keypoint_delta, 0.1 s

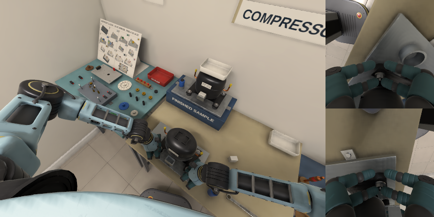R 126 670 128, -22 95 22, -71 0 -70, 15, tips 19 -15 109, 19 15 109, -19 10 107, -19 -10 107. L -26 670 237, 31 95 -1, 4 0 100, 14, tips 19 15 109, 19 -15 109, -19 -9 107, -19 10 107. Base. Camera 1494, 0 80 60, 100 0 0

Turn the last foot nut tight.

R488510493529501503509501515i500500500m500488493r500512493 L503510512501501481486501484t500500500i500500500m500509496r500489495 B500500500
